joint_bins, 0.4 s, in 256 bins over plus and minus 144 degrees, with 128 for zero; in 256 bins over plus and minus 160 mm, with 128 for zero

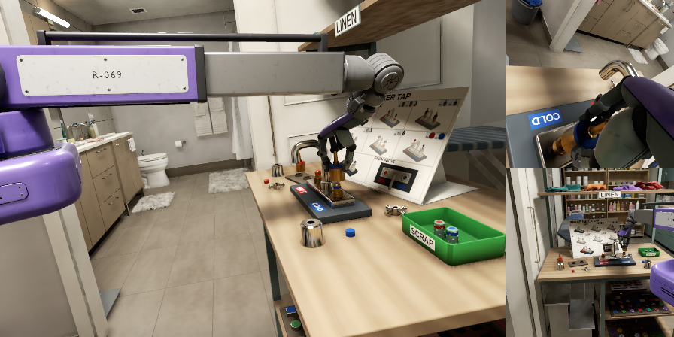R joints 18 84 242 31 -105 -123, 688 -120 119, 0 0 -100, -30 96 0, 27, tips 15 25 122, 24 66 123, 6 67 123, -8 28 66, -16 31 57. Torso joints 692. Base. Camera 180 -666 304, 45 87 -22, 87 -48 -13

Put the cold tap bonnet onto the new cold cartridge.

128 127 130 128 129 128 33 128 128 128 128 128 128 128 128 128 128 128 128 128 128 128 128 128 128 128
